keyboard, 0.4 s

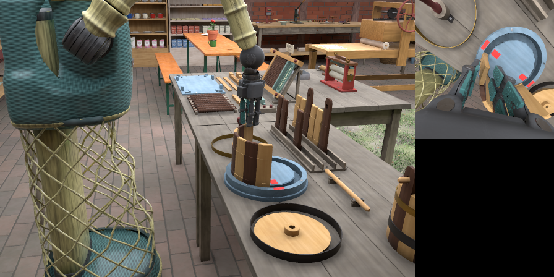R 157 463 1394, 0 100 0, 54 0 -84, 30. Base. Camera 666, 0 36 93, 100 -1 0

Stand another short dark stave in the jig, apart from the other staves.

> d40 r16 w31 e19
